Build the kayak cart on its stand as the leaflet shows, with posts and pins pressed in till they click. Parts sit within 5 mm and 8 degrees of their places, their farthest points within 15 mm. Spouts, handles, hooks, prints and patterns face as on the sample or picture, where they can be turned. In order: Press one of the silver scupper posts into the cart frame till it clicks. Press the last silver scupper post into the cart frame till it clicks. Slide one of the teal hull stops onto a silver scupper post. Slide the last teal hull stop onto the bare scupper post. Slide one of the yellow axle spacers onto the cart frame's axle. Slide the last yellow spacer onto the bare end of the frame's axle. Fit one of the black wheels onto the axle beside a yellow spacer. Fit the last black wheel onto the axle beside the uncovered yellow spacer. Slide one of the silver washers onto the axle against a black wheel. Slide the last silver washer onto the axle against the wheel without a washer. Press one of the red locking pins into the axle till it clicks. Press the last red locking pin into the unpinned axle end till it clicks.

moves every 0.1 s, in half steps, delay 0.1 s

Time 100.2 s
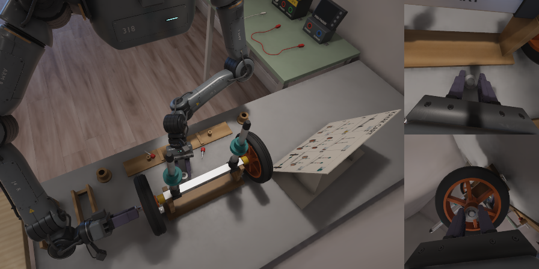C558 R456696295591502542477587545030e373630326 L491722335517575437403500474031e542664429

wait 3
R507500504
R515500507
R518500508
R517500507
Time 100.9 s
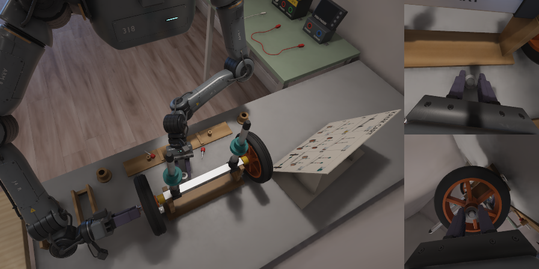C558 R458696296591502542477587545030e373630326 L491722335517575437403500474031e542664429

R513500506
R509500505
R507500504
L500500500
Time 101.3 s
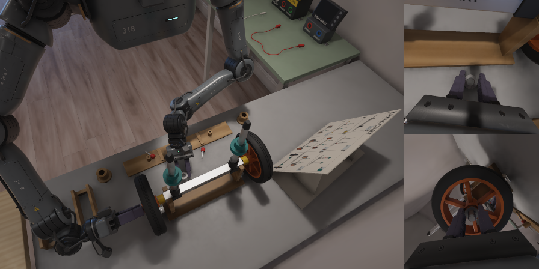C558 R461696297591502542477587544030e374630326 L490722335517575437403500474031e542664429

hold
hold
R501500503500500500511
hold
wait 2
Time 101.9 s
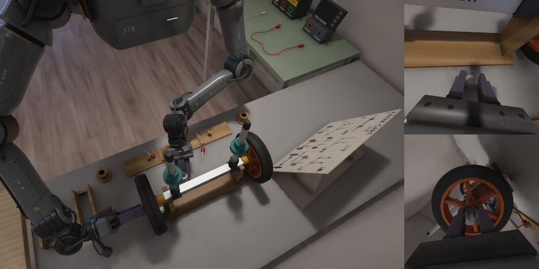C558 R461696297591502542477587544035e374630326 L490722335517575437403500474031e542664429

R502500501
hold
R499500497 L500498500
R485500493 L501482503
R473500487 L501460509497498503500
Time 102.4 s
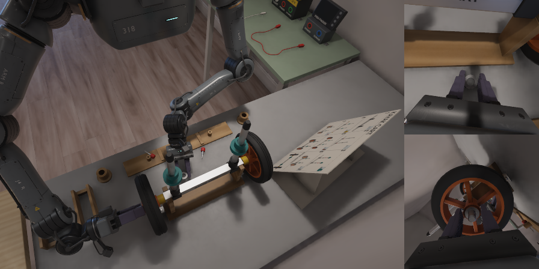C558 R461696297591502542477587544041e374630326 L490722335517575437403500474031e542664429

R465500485 L503444524490494511500
R467500485 L506436540483492520500
R474500490 L511436552479490525500e540492546
R483498493 L512442554479490527500
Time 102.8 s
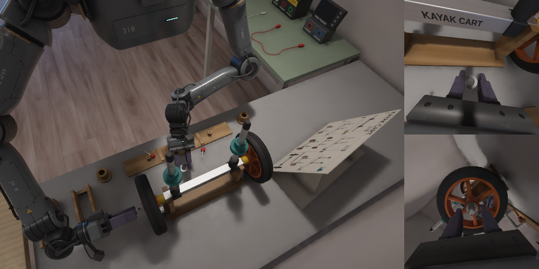C558 R454695294591502542477587544041e373630326 L491711340513572432405490472031e549662431

L519446552478490529500
R499500497 L530448552480490529500
L544450548482492530500
L555454545482492530500
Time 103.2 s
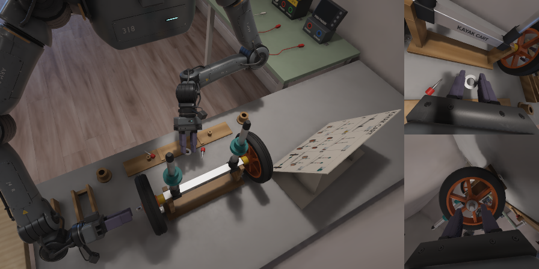C558 R452695293591502542477587544041e373629326 L496697354502562421413462468031e563656449

L569454541483492532500
L575456541485492533500
L583458537486494531500e585390561
L588462534488494532500
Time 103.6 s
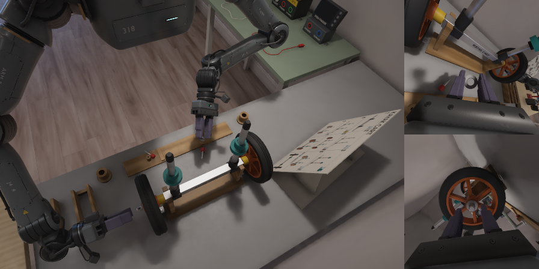C558 R452695293591502542477587544041e373629326 L512687363494551414427439469031e582636464

R500500500 L591464531488496532500
L593468530488496532500
L595470526490496532500
L596476520490496532500
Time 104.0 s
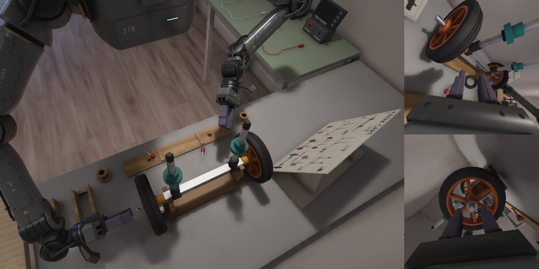C558 R452695293591502542477587544041e373629326 L532679370486541410445421473031e592610477

L595484512489498534500
L592494502489500534500
L587506490491502535500
L579520477491502535500
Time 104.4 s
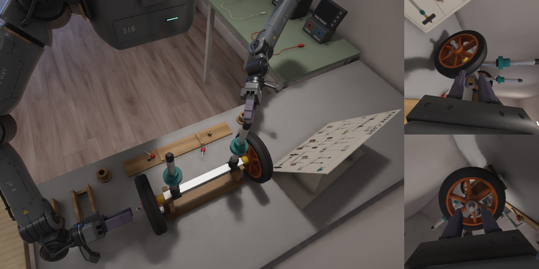C558 R452695293591502542477587544041e372629326 L553677372478529407468408479031e593600480

L567538461490504532500
L557552447490506530500
L543558438493508529500
L532556439494506525500
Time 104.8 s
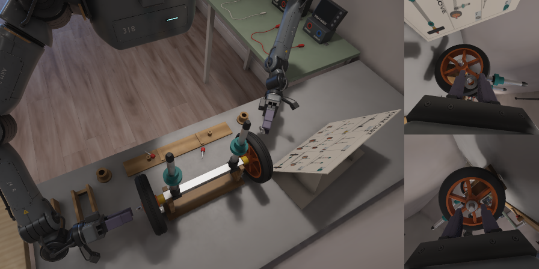C558 R452695293591502542477587544041e372629326 L567686362468515407491401487031e592615471

L517546449496504518500e484566445
L505534459498504512500e487546454
L494520473499502508500
L490508484
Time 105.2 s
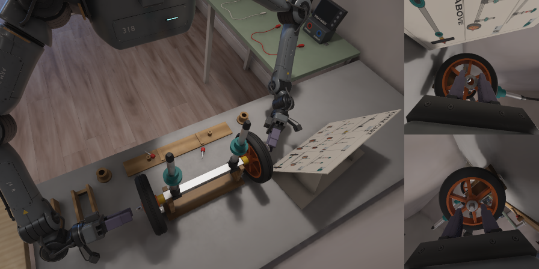C558 R452695293591502542477587544041e373629326 L570695352462508408504401490031e589627461

L494504494
hold
hold
hold
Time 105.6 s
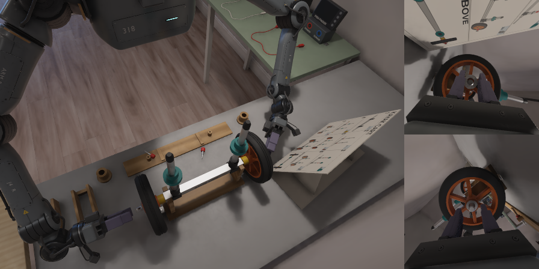C558 R452695293591502542477587544041e373629326 L569696350462507408504401490031e589627461

L490498497
L483498494497502501500
L482498492
L485500493500500500500
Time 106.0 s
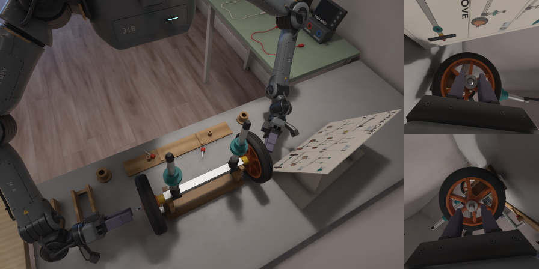C558 R452695293591502542477587544041e373629326 L566695349462506408505401491031e588628460

hold
hold
hold
L493500496
L483500493
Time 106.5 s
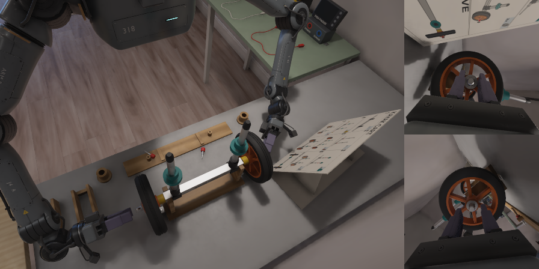C558 R452695293591502542477587544041e373629326 L565695349462507408505401491031e588628460

L482500492
L485500493
L489498494
L491498495
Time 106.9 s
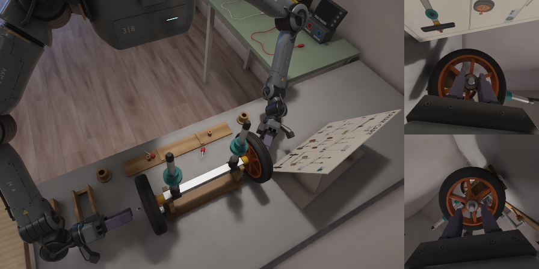C558 R452695293591502542477587544041e373629326 L562695347462507408505401491031e588629459

L493500496
L493500496
hold
hold
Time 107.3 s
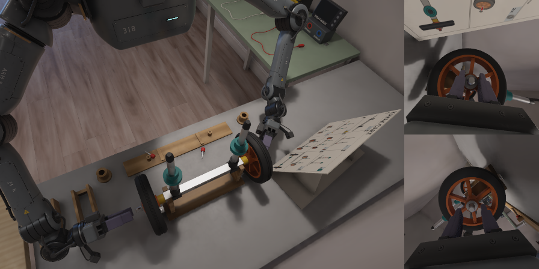C558 R452695293591502542477587545041e373629326 L561695347462507408505401491031e588629459

L496500499
L497500501500500500511
hold
hold
hold
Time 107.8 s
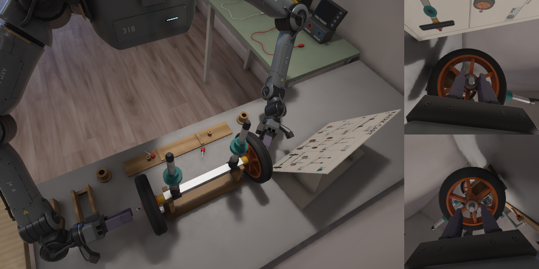C558 R452695293591502542477587544041e373629326 L561695347462507408505401491032e588629459

hold
L500498500
R500500500499500502475 L503498503
R497498503494500504500 L509498518
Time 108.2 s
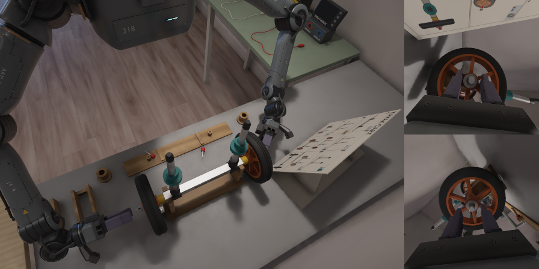C558 R452695293591502542477587544041e373629326 L561695347462507408505401491042e588629459

R489496507487500508500 L514498534500500500485
R480492517479498512500 L517498545
R471488524472496516500 L514498553501500498500
R464484526469496517500 L492500563500500487500
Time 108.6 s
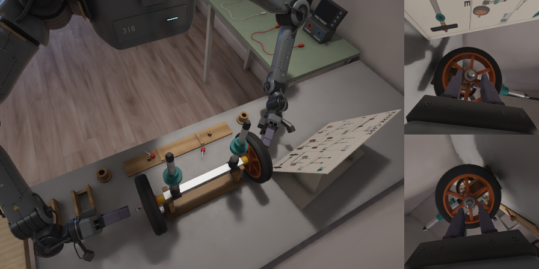C558 R448694297589517541469590530017e364618325 L565695357462507408504401490041e589625465

R463484530469494519500 L467504571502500475500
R466486533469492519500 L448508571504500468500
R474488536470492520500 L442508563503502463500
R481494540470490520500 L439508554503502463500
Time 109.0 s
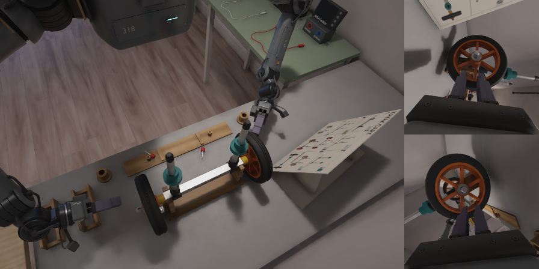C558 R441691304583540539454589507016e353602327 L555696372465518408481403488027e590617473

R486498544469488519500 L440508548505502466500
R492502546470488520500 L443508539507504466500
R497504547472488521500e477472518 L448508530505506464500
R503506549470486520500e483480513 L453510523505506464500
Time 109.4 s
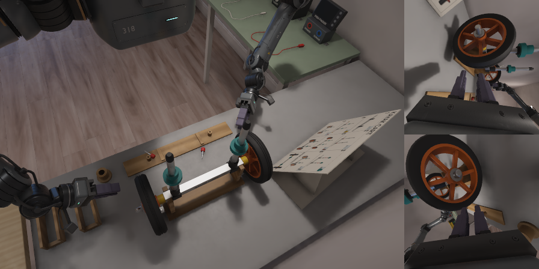C558 R439691314573560534442580483016e347595331 L542698380469531410455412485027e590614477

R506510552472486522500e488484511 L455510517507508465500
R509512556474486523500e497490501 L459508510507508466500
R512512554474484521500 L463508503507508466500
R512512554474482521500 L465510499509510465500
